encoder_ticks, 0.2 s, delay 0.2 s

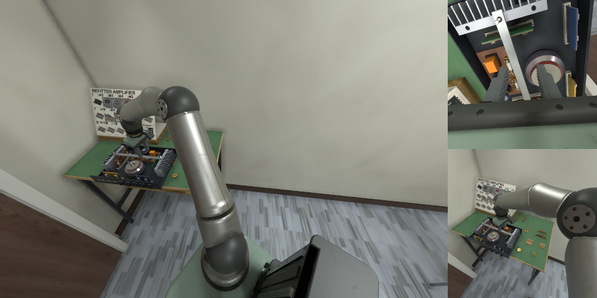R joints 31 38 31 85 -20 56 -16, 633 -97 145, 11 3 -99, -34 94 0, 41. Torso joints 475. Camera -18 84 688, 43 -57 -70, -80 -60 0
2403,2484,2406,3018,1824,2688,1868,41,475

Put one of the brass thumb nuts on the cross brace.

2538,2307,2419,3313,1916,2456,1902,41,475
